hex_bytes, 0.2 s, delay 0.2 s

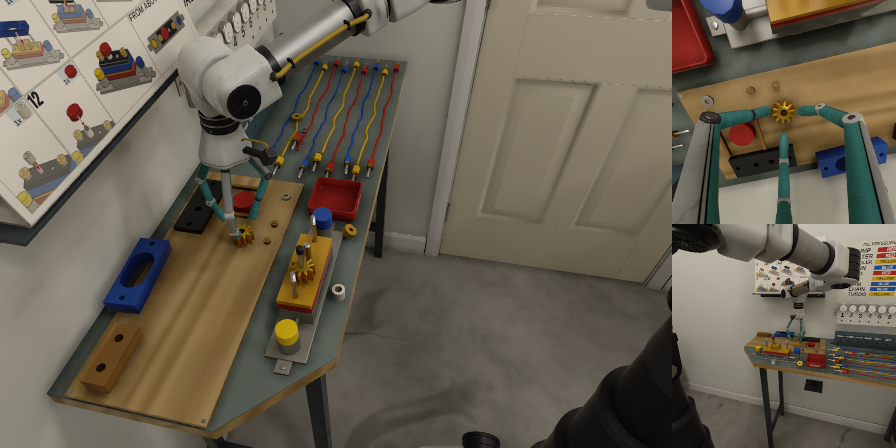R -197 613 605, -5 100 -3, -82 -6 -58, 47, tips 0 -30 199, 26 15 199, -26 15 199. Base. Camera 663, -2 72 69, 100 3 0

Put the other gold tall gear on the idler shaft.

80A7E98268337FF8F7BBC800800800800800800800800800800800800
